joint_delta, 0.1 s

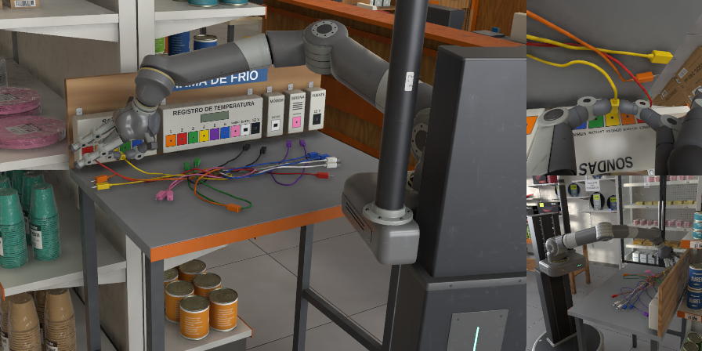R joints -19 72 68 73 -111 68 -32, 578 623 53, 41 30 -86, -38 91 14, 8, tips 0 -16 158, 30 126 156, 0 15 160, -30 121 161. Torso joints 728. Camera -1175 636 687, 91 -20 -36, -20 -98 4

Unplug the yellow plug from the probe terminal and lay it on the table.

R514490512541495515519492t500521486i500500500m500466475r500500500
